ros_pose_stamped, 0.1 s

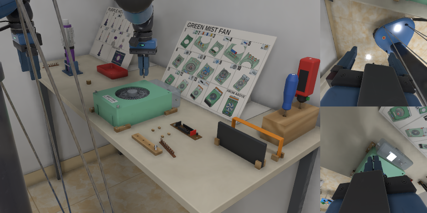R 562 -30 108, 0 0 -100, 24 -97 0, 8. L 274 229 167, 0 0 -100, -52 -85 0, 94. Base. Camera -393 -468 451, 84 33 -42, 36 -93 0
right_pose: {position: {x: 0.5624, y: -0.0302, z: 0.1084}, orientation: {x: 0.993, y: 0.119, z: 0.001, w: 0.000}}
right_gripper: {position: 0.0078}
left_pose: {position: {x: 0.2741, y: 0.2289, z: 0.1672}, orientation: {x: 0.963, y: -0.270, z: 0.000, w: 0.001}}
left_gripper: {position: 0.0940}
base: {forward: 0.0000, left: 0.0000, turn_left: 0.000}

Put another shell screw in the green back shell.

right_pose: {position: {x: 0.5613, y: -0.0296, z: 0.1060}, orientation: {x: 0.993, y: 0.119, z: 0.001, w: 0.000}}
right_gripper: {position: 0.0000}
base: {forward: -0.0001, left: 0.0000, turn_left: 0.000}
